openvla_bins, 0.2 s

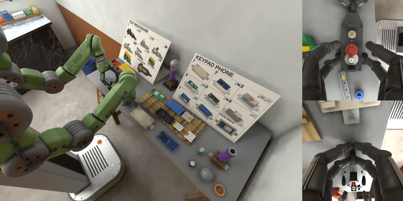R -150 2 863, -18 36 91, -78 52 -36, 0, tips 18 -6 146, 18 7 146, -18 12 146, -18 -11 147. L -243 -115 891, 28 80 54, -78 51 -36, 46, tips 18 31 146, 18 -31 146, -18 -31 147, -18 31 147. Base. Camera 721, -1 -59 -81

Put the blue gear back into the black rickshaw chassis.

128 128 128 128 128 128 0 128 128 128 128 128 128 128 128 128 128 128 128 104 110 137 128 129 129 95 128 128 128 128 128 128 128 128 128 128 128 128 128 128 128
